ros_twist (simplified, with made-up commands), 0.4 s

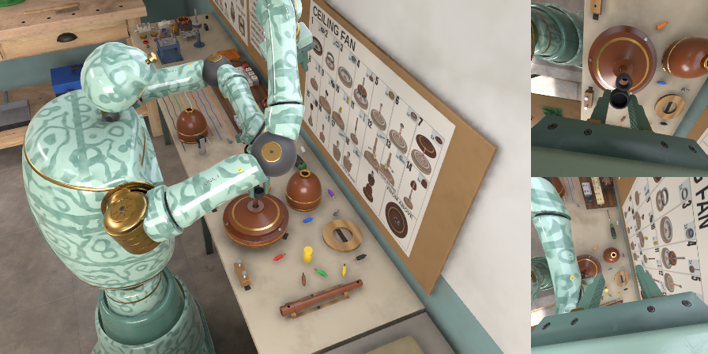R 510 -19 517, 30 28 -91, 95 1 32, 55. L 399 -67 195, 0 1 -100, 100 -2 0, 31. Base. Camera 104 -901 1103, 25 67 -70, 93 -36 -1

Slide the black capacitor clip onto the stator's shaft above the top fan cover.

right_twist: {linear: {x: 0.000, y: 0.000, z: 0.000}, angular: {x: 0.00, y: 0.00, z: 0.00}}
right_gripper: {position: 0.055}
left_twist: {linear: {x: -0.002, y: 0.005, z: -0.016}, angular: {x: 0.00, y: 0.00, z: 0.00}}
left_gripper: {position: 0.000}
cmd_vel: {linear: {x: 0.000, y: 0.000}, angular: {z: 0.000}}
